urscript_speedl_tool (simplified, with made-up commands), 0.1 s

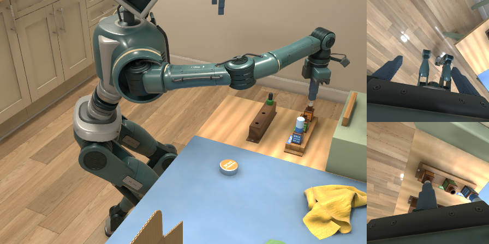R 436 769 1330, 0 100 0, 15 0 -99, 0. L 132 586 1711, 0 100 0, 15 0 -99, 110. Base. Camera 1687, 0 55 84, 100 0 0

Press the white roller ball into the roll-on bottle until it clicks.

right: speedl(in_tool([0.009, 0.001, 0.027, 0.00, 0.00, 0.00]), a=5)
right: rq_move(255)
left: speedl(in_tool([0.000, 0.000, 0.000, 0.00, 0.00, 0.00]), a=5)
left: rq_move(0)
set_base([0.000, 0.000, 0.00])
